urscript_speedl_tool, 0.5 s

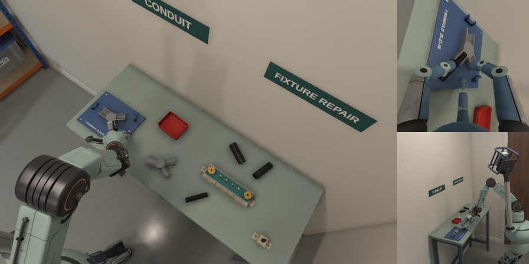R -301 1012 463, -26 60 75, 73 -39 57, 31, tips 0 -24 146, 20 11 146, -21 13 146. Base. Camera 1079, 4 91 42, 100 -5 0

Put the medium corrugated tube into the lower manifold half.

speedl(in_tool([-0.096, 0.086, -0.089, -0.44, -0.24, 0.39]), a=5)
rq_move(196)
set_thumb([0.000, 0.000, 0.000])
set_index([0.003, 0.002, 0.000])
set_middle([0.000, 0.000, 0.000])
set_base([0.000, 0.000, 0.000])
